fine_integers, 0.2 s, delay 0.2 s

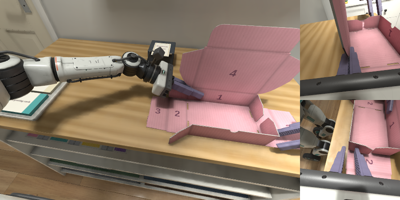R 372 -303 36, -2 67 -74, 100 2 0, 26. L 513 -99 36, 1 -93 -37, -100 -1 0, 1. Base. Head 10 48. Camera 147 14 380, 66 12 -74, 17 -98 0
37243,-30302,3643,-17742,-18053,-6770,2614,51257,-9869,3631,14931,-14755,10118,132,0,0,0,1742,8361

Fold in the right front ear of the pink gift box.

36042,-25694,3570,-17741,-18048,-6813,2609,51245,-9904,3433,14954,-14749,10122,0,1,6,4,1718,8332
